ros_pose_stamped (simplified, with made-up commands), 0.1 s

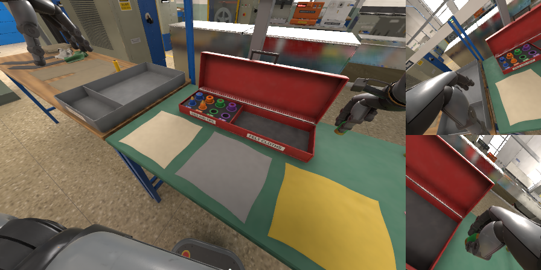R 545 -327 136, 0 1 -100, 95 -31 -1, 15, tips 17 30 123, 25 58 124, 6 65 125, -14 43 56. L 412 444 323, 0 0 -100, -100 0 0, 96, tips 17 13 122, 29 -106 123, 6 -107 125, -18 -107 121. Base. Head 14 46. Camera 129 19 418, 68 17 -72, 25 -97 0
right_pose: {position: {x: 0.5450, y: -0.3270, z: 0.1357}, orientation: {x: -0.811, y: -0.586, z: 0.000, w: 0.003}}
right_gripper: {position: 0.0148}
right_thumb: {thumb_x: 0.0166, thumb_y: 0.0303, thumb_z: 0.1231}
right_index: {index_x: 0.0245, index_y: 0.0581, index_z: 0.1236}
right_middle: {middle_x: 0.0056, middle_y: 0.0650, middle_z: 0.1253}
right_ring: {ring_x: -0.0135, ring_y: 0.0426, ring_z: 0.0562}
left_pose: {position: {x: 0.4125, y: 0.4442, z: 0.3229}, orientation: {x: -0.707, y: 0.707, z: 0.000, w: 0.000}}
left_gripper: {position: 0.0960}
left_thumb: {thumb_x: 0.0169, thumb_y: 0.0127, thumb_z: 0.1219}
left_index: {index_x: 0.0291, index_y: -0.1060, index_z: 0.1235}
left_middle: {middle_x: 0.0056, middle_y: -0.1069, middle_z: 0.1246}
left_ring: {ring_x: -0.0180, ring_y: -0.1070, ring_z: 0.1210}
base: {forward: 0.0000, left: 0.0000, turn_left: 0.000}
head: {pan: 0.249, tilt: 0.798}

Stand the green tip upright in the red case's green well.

right_pose: {position: {x: 0.5602, y: -0.2726, z: 0.1366}, orientation: {x: -0.781, y: -0.624, z: 0.000, w: 0.003}}
right_gripper: {position: 0.0001}
right_thumb: {thumb_x: 0.0180, thumb_y: 0.0490, thumb_z: 0.1172}
right_index: {index_x: 0.0246, index_y: 0.0527, index_z: 0.1216}
right_middle: {middle_x: 0.0056, middle_y: 0.0519, middle_z: 0.1201}
right_ring: {ring_x: -0.0134, ring_y: 0.0426, ring_z: 0.0561}
left_pose: {position: {x: 0.4123, y: 0.4447, z: 0.3226}, orientation: {x: -0.707, y: 0.707, z: 0.000, w: 0.000}}
